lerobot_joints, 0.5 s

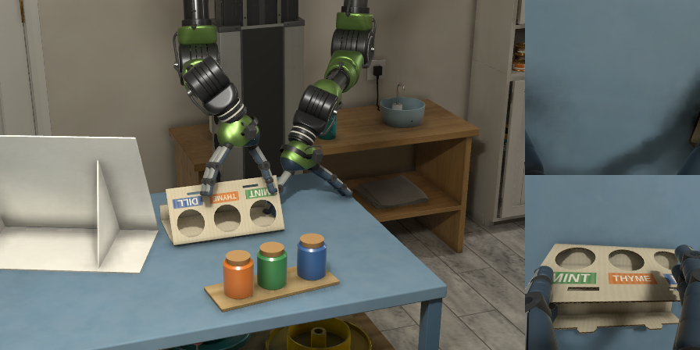R joints 11 8 97 35 -99 71, 571 -261 103, 34 -11 -94, 12 -98 16, 126, tips 0 -77 145, 12 74 147, -12 74 146. L joints -37 4 84 20 -48 120, 489 -75 -1, 34 7 -94, 16 -99 -1, 126, tips 0 103 127, 12 -103 129, -12 -102 128. Torso joints 751. Base. Camera 2184 -733 807, -88 29 -37, 31 95 -1
{"right_j1.pos": 11.3, "right_j2.pos": 8.4, "right_j3.pos": 97.2, "right_j4.pos": 35.4, "right_j5.pos": -98.7, "right_j6.pos": 71.4, "right_grip.pos": 100, "right_thumb_x.pos": 0.0, "right_thumb_y.pos": -76.7, "right_thumb_z.pos": 145.1, "right_index_x.pos": 11.5, "right_index_y.pos": 74.3, "right_index_z.pos": 146.6, "right_middle_x.pos": -11.5, "right_middle_y.pos": 74.2, "right_middle_z.pos": 146.2, "left_j1.pos": -36.8, "left_j2.pos": 3.6, "left_j3.pos": 84.0, "left_j4.pos": 19.6, "left_j5.pos": -47.9, "left_j6.pos": 120.3, "left_grip.pos": 100, "left_thumb_x.pos": 0.0, "left_thumb_y.pos": 102.7, "left_thumb_z.pos": 126.8, "left_index_x.pos": 11.5, "left_index_y.pos": -102.8, "left_index_z.pos": 128.7, "left_middle_x.pos": -11.5, "left_middle_y.pos": -102.5, "left_middle_z.pos": 128.4, "t1.pos": 750.7, "forward.pos": 0.0, "left.pos": 0.0, "turn_left.pos": 0.0}

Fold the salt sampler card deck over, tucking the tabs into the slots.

{"right_j1.pos": 9.0, "right_j2.pos": 12.2, "right_j3.pos": 91.0, "right_j4.pos": 27.1, "right_j5.pos": -100.2, "right_j6.pos": 73.9, "right_grip.pos": 100, "right_thumb_x.pos": 0.0, "right_thumb_y.pos": -74.1, "right_thumb_z.pos": 146.2, "right_index_x.pos": 11.5, "right_index_y.pos": 73.8, "right_index_z.pos": 146.2, "right_middle_x.pos": -11.5, "right_middle_y.pos": 73.6, "right_middle_z.pos": 146.5, "left_j1.pos": -37.5, "left_j2.pos": 4.5, "left_j3.pos": 81.7, "left_j4.pos": 16.4, "left_j5.pos": -48.8, "left_j6.pos": 122.3, "left_grip.pos": 100, "left_thumb_x.pos": 0.0, "left_thumb_y.pos": 97.8, "left_thumb_z.pos": 130.6, "left_index_x.pos": 11.5, "left_index_y.pos": -102.8, "left_index_z.pos": 128.8, "left_middle_x.pos": -11.5, "left_middle_y.pos": -100.2, "left_middle_z.pos": 129.9, "t1.pos": 749.9, "forward.pos": 0.0, "left.pos": 0.1, "turn_left.pos": 0.0}
